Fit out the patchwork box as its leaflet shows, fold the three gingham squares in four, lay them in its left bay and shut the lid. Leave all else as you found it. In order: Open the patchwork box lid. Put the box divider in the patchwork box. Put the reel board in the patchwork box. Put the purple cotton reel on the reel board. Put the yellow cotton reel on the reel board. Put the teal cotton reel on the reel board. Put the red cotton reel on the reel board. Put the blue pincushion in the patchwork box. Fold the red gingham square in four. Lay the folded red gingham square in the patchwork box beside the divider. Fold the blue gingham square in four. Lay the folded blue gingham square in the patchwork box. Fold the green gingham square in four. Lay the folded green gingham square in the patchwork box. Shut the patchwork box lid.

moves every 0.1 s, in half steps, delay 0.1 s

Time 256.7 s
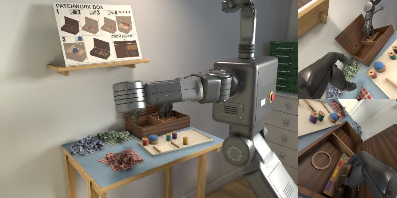C515 R528635655490599513419499441025t515520624i515573625m506545563r490543556l478541551e620562645 L485607559493594533518534408073t515498625i524410626m506409625r490460566l479461560e489549445

R501502499
R501504499
R503504500
R503504500
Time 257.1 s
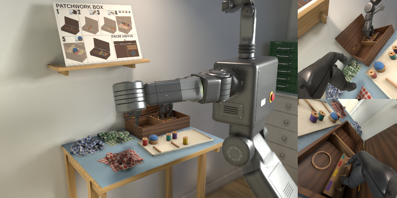C515 R528636655490599513419499441025t515520624i515573625m506545563r490543556l478541551e620562644 L485607559493594533518534408073t515498625i524410626m506409625r490460566l479461560e489549445

R501506499
R501504499
R501502499
hold
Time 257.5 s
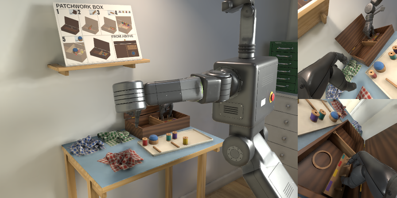C515 R529637655490599513419499441025t515520624i515573625m506545563r490543556l478541551e620563644 L485607559493594533518534408073t515498625i524410626m506409625r490460566l479461560e489549445

hold
hold
R501498501
R501500501
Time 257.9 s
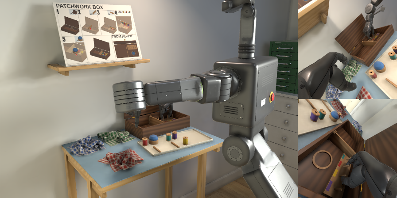C515 R529638655490599513419499441025t515520624i515573625m506545563r490543556l478541551e620563644 L485607559493594533518534408073t515498625i524410626m506409625r490460566l479461560e489549445

R501502499
R501502499
R501502499
R501502499
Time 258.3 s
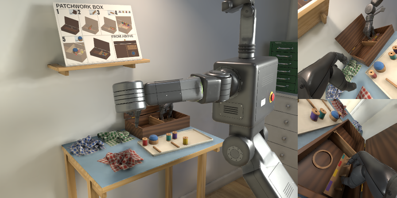C515 R528639656490599513419499441025t515520624i515573625m506545563r490543556l478541551e620564644 L485607559493594533518534408073t515498625i524410626m506409625r490460566l479461560e489549445

R501502499
hold
R503500500
hold
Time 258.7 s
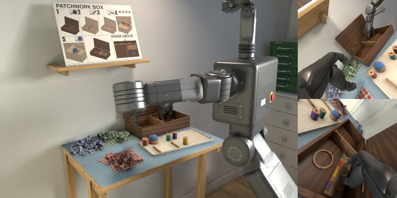C515 R528639655490599513419499441025t515520624i515573625m506545563r490543556l478541551e620564644 L485607559493594533518534408073t515498625i524410626m506409625r490460566l479461560e489549445

hold
R501496499
hold
R501498499
R501500499
